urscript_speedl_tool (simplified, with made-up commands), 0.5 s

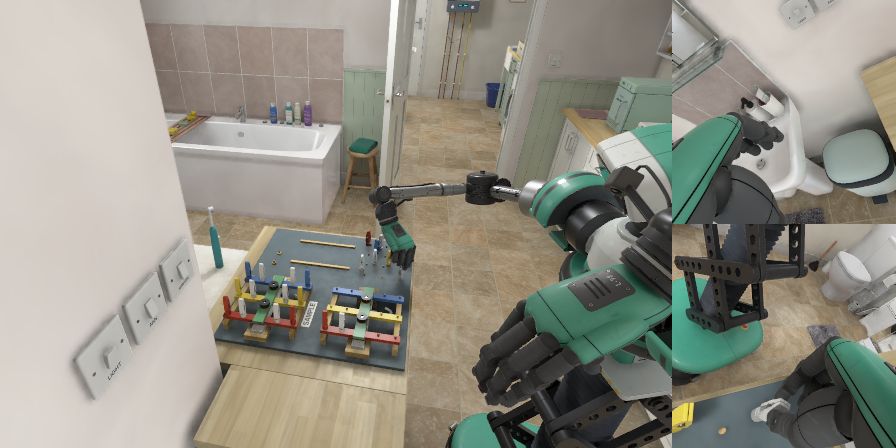R 204 766 988, 0 100 0, 57 0 -82, 0, tips 15 38 125, 16 61 126, 6 44 74, -10 40 66, -21 40 59. L 211 349 276, 0 100 0, 100 0 9, 96, tips 15 12 123, 21 -106 124, 4 -106 125, -13 -107 122, -28 -104 102. Base. Camera 831, 0 53 85, 100 -1 0

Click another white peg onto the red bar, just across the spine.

right: speedl(in_tool([-0.017, 0.014, -0.064, 0.00, 0.00, 0.08]), a=5)
right: rq_move(255)
right: set_thumb([0.002, 0.022, -0.007])
right: set_index([0.004, -0.021, -0.008])
right: set_middle([0.000, 0.000, -0.011])
right: set_ring([0.000, 0.000, -0.010])
right: set_little([0.001, 0.002, -0.008])
left: speedl(in_tool([0.000, 0.000, 0.000, 0.00, 0.00, 0.00]), a=5)
left: rq_move(0)
left: set_thumb([0.000, 0.000, 0.000])
left: set_index([0.000, 0.000, 0.000])
left: set_middle([0.000, 0.000, 0.000])
left: set_ring([0.000, 0.000, 0.000])
left: set_little([0.000, 0.000, 0.000])
set_base([0.000, 0.000, 0.000])
